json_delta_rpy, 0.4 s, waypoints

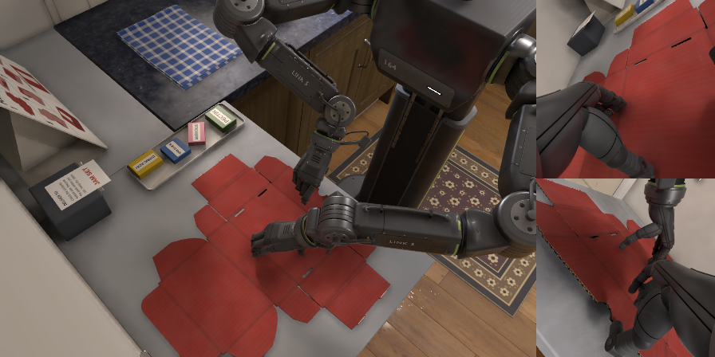R 423 -17 17, 12 3 -99, 96 26 13, 27, tips 14 11 91, 13 66 91, 6 37 62, -9 34 56, -18 33 50. L 568 22 14, 1 -1 -100, -53 85 -2, 80, tips 12 7 103, 18 -86 105, 3 -86 105, -10 -86 102, -24 -85 87. Base. Camera 886 275 841, -42 -39 -82, -70 71 2

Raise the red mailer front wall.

{"right": {"position": {"x": 7.4, "y": -0.2, "z": 8.2}, "rotation": {"roll": 0.0, "pitch": 0.1, "yaw": 0.0}, "grip": 0.15, "thumb": {"thumb_x": -2.1, "thumb_y": 4.1, "thumb_z": -2.0}, "index": {"index_x": 0.0, "index_y": 0.1, "index_z": 0.0}, "middle": {"middle_x": 0.0, "middle_y": 0.0, "middle_z": 0.3}, "ring": {"ring_x": -0.1, "ring_y": 0.0, "ring_z": -0.2}, "little": {"little_x": 0.3, "little_y": -0.3, "little_z": 0.3}}, "left": {"position": {"x": -0.4, "y": 1.2, "z": -11.3}, "rotation": {"roll": 0.6, "pitch": 0.9, "yaw": 0.0}, "grip": 0.80, "thumb": {"thumb_x": -0.7, "thumb_y": -4.0, "thumb_z": 0.2}, "index": {"index_x": 0.0, "index_y": 0.0, "index_z": 0.2}, "middle": {"middle_x": 0.1, "middle_y": 4.5, "middle_z": 1.8}, "ring": {"ring_x": -0.1, "ring_y": -0.2, "ring_z": -0.1}, "little": {"little_x": -0.1, "little_y": -1.0, "little_z": -0.2}}}
